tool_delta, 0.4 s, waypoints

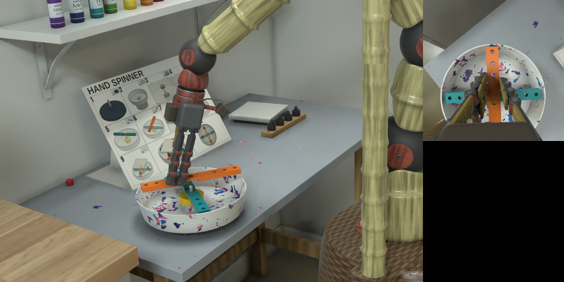R -129 587 1355, -27 96 -7, -28 -1 96, 25. Base. Camera 703, -3 35 93, 100 8 0

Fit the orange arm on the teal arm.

R499500509500501500475 B500500500
